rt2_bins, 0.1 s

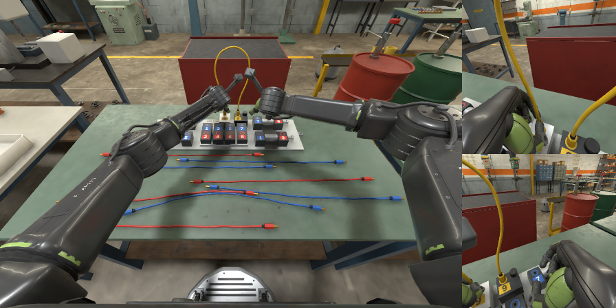R 678 -101 134, 47 38 -80, 70 -71 7, 13, tips 17 27 106, 17 67 107, 6 43 74, -10 40 66, -22 39 59. L 760 28 76, 38 -36 -85, -76 -64 -7, 0, tips 18 -36 105, 19 -56 107, 6 -43 73, -10 -40 65, -21 -39 58. Base. Head 0 49. Camera 103 -1 526, 66 0 -75, 0 -100 0

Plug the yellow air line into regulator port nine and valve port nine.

0 128 128 128 128 128 128 220 128 128 128 128 128 128 128 128 128 128 128 128 128 128 128 128 128 126 128 128 128 252 128 128 128 128 128 128 128 128 128 128 128 128 128 128 128 128 128 128 128 128
